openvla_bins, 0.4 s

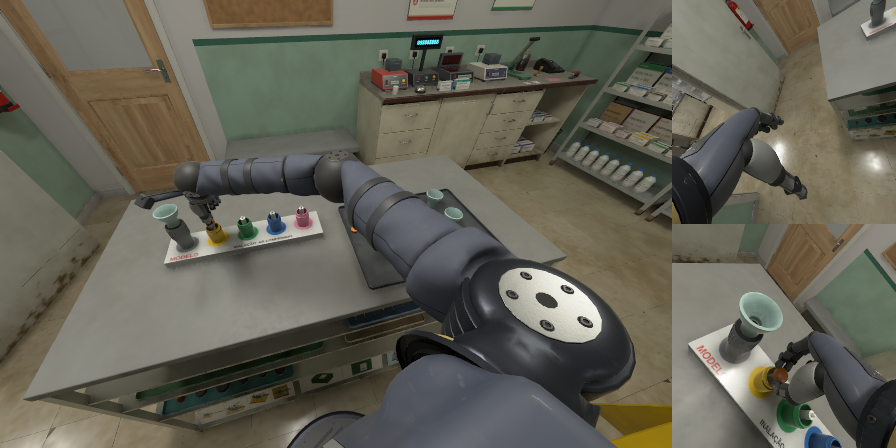R -372 -10 688, 0 71 70, -58 -58 58, 19, tips 15 29 124, 24 61 125, 6 64 125, -10 41 61, -21 40 55. L -578 335 74, 0 71 70, 65 53 -54, 96, tips 15 12 123, 21 -106 124, 4 -106 125, -13 -107 122, -28 -104 102. Base. Head -41 45. Camera 585, 0 -71 -70

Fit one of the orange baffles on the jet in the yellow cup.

128 127 128 128 128 128 50 128 124 129 128 131 129 128 131 129 128 128 128 128 128 128 128 128 128 128 128 128 255 128 128 128 128 128 128 128 128 128 128 128 128 128 128 128 128 128 128 128 128
